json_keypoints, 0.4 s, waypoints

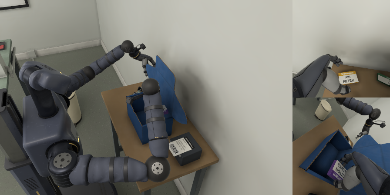R 510 -32 965, 31 -19 -93, 10 98 -17, 50, tips 15 13 124, 24 78 125, 7 78 125, -10 42 56, -22 42 51. L 644 337 913, 14 -50 -85, -87 -47 13, 74, tips 15 -2 125, 24 -91 125, 6 -92 125, -10 -40 66, -21 -39 60. Base. Camera 170 -749 1738, 28 70 -66, 93 -38 0
{"right": {"points": [473.1, -9.5, 1076.4, 506.5, -66.6, 970.4, 513.5, 2.1, 958.7], "thumb": [15.0, 13.0, 124.4], "index": [24.1, 78.2, 125.2], "middle": [6.5, 78.0, 125.2], "ring": [-10.1, 41.9, 56.1], "little": [-22.0, 41.5, 50.8]}, "left": {"points": [627.1, 397.6, 1014.8, 603.1, 315.2, 918.7, 685.5, 359.3, 906.5], "thumb": [15.0, -2.4, 124.7], "index": [24.0, -91.4, 125.4], "middle": [5.8, -91.8, 125.3], "ring": [-9.8, -40.0, 66.3], "little": [-21.2, -38.9, 59.9]}, "base": [0.0, 0.0, 0.000]}

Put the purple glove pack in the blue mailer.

{"right": {"points": [482.9, 22.2, 1074.8, 509.1, -31.2, 967.0, 526.5, 20.9, 959.6], "thumb": [16.1, 25.6, 122.7], "index": [23.6, 73.6, 124.6], "middle": [6.3, 72.3, 124.1], "ring": [-10.5, 41.4, 56.8], "little": [-21.4, 41.7, 51.4]}, "left": {"points": [678.2, 330.9, 950.6, 630.9, 295.5, 836.0, 721.4, 321.8, 829.5], "thumb": [15.1, -2.1, 124.6], "index": [24.1, -91.5, 125.4], "middle": [5.8, -92.4, 125.3], "ring": [-9.8, -40.1, 65.4], "little": [-21.4, -38.9, 59.4]}, "base": [0.1, 0.0, -0.001]}
